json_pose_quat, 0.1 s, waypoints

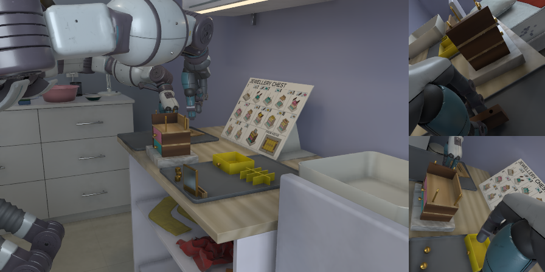R 660 -182 220, 2 5 -100, 36 93 5, 37, tips 21 18 153, 21 98 154, 8 55 92. L 610 303 58, 1 -5 -100, -34 94 -5, 8, tips 21 -42 153, 34 -70 155, 9 -72 154. Base. Camera 529 -1208 388, 15 96 -23, 99 -15 0
{"right": {"position": [0.660, -0.182, 0.220], "rotation": [0.004, 0.182, 0.983, 0.025], "gripper": 0.037, "thumb": [0.021, 0.018, 0.153], "index": [0.021, 0.098, 0.154], "middle": [0.008, 0.055, 0.092]}, "left": {"position": [0.610, 0.303, 0.058], "rotation": [0.002, -0.172, 0.985, -0.027], "gripper": 0.008, "thumb": [0.021, -0.042, 0.153], "index": [0.034, -0.070, 0.155], "middle": [0.009, -0.072, 0.154]}, "base": [0.000, 0.000, 0.000]}

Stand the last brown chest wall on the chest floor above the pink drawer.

{"right": {"rotation": [0.006, 0.180, 0.983, 0.027], "middle": [0.008, 0.054, 0.092]}, "left": {"position": [0.610, 0.277, 0.109], "rotation": [0.003, -0.171, 0.985, -0.027], "gripper": 0.000, "thumb": [0.024, -0.065, 0.146], "index": [0.032, -0.058, 0.150], "middle": [0.008, -0.062, 0.149]}, "base": [0.000, -0.001, 0.001]}
